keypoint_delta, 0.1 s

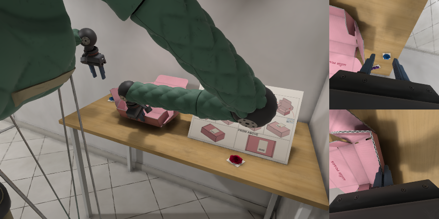R -92 506 927, 23 86 46, -38 52 -77, 3. L -342 355 1113, 11 97 22, -90 0 43, 50. Base. Camera 562, 1 44 90, 100 -3 0

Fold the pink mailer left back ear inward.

R460520490502492511506490519 L500500500 B500500500
